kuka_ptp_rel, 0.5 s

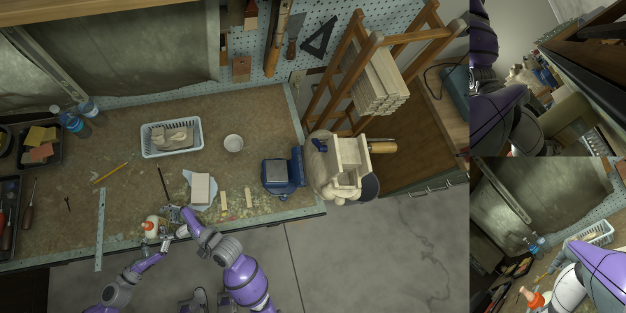R joints 8 14 -15 127 47 -51 52, 391 19 180, 6 95 -31, 100 -6 0, 41, tips 15 9 125, 15 85 125, 6 44 74, -10 40 66. L joints -3 37 -30 117 -42 6 -23, 387 67 80, 99 -14 -4, 14 99 0, 29, tips 16 -22 124, 20 -66 125, 4 -66 125, -13 -65 122. Torso joints 533. Camera 273 -194 983, 34 -5 -94, -17 -98 -1

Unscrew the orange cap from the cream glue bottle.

R: PTP_REL {A1 1.75, A2 -1.49, A3 -6.16, A4 -2.67, A5 -6.75, A6 2.25, A7 2.83}
R: GRIP(30.6)
R: SET_thumb({thumb_x 0.0, thumb_y 7.3, thumb_z 0.0})
R: SET_index({index_x 0.0, index_y -8.7, index_z 0.0})
L: PTP_REL {A1 0.10, A2 0.11, A3 -0.04, A4 0.21, A5 -0.01, A6 -0.15, A7 0.03}
L: GRIP(14.0)
